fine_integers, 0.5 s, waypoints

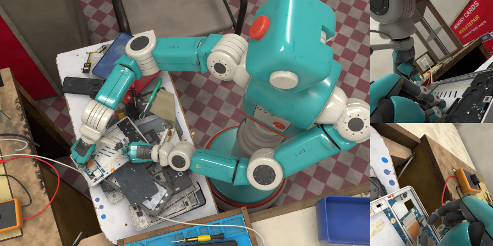R 394 -352 66, 2 0 -100, 98 -18 2, 6, tips 11 19 73, 11 41 74, 4 28 47, -6 26 42, -14 26 37. L 308 -295 53, 3 -66 -75, -52 63 -58, 0, tips 8 -29 80, 14 -32 82, 2 -34 84, -9 -36 81, -18 -30 72. Camera 494 -10 1019, -31 -18 -93, -51 86 0
39377,-35194,6618,24108,19995,288,561,1081,1932,7322,1148,4128,7371,428,2839,4680,-644,2646,4162,-1416,2600,3729,30792,-29485,5266,7698,-26904,10263,0,798,-2947,8023,1436,-3150,8240,203,-3356,8355,-869,-3569,8083,-1760,-2991,7229

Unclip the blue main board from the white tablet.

39849,-34887,6103,25287,18525,163,3178,935,195,7272,1035,5920,7280,425,2820,4810,-645,2654,4322,-1424,2598,3884,30820,-29430,4723,7786,-26874,10137,10,872,-3197,7911,1371,-2936,8152,262,-2889,8184,-822,-3287,8037,-1780,-2976,7230
